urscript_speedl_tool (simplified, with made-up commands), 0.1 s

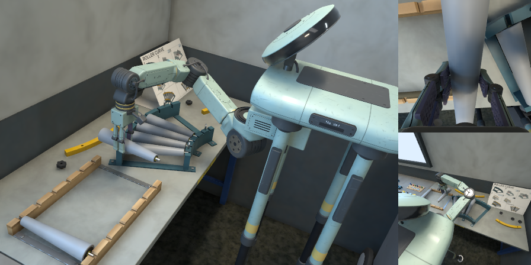R -169 729 1042, 1 100 -2, 50 1 87, 43. Base. Camera 1668, 7 53 85, 99 -14 0

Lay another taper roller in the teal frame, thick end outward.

speedl(in_tool([0.024, 0.280, 0.001, 0.00, 0.00, 0.12]), a=5)
rq_move(187)
set_base([0.000, 0.000, 0.00])
